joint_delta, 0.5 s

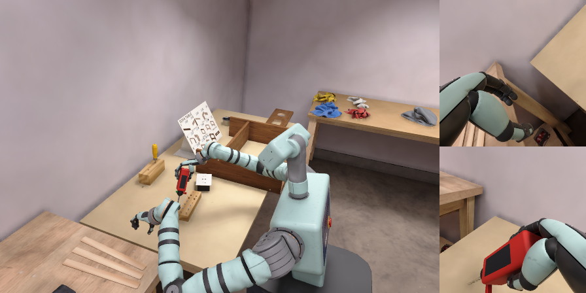R joints 54 52 -20 99 84 -75 66, 625 -178 947, 6 54 -84, 99 5 10, 33, tips -7 18 101, 19 60 105, 7 66 106. L joints 63 44 -36 106 59 -102 85, 624 152 911, 20 -1 -98, -98 -1 -20, 42, tips 13 -12 104, 17 -67 105, 4 -66 105. Torso joints 173. Base. Camera 23 898 1787, 32 -82 -47, -92 -38 4

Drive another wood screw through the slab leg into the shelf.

R596546415486482343550485t508523495i499492498m499487497 L500500500501500500500499t500500500i500500500m500499500 B500500500
